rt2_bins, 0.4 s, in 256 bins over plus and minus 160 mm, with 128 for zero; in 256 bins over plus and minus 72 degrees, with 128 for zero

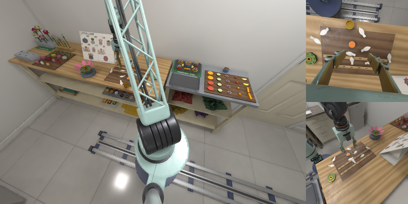R 525 -594 134, 2 0 -100, 100 -3 2, 96. Base. Camera 2 141 745, 18 -55 -81, -95 -31 0

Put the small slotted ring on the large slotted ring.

0 43 103 118 128 128 100 116 128 128 128
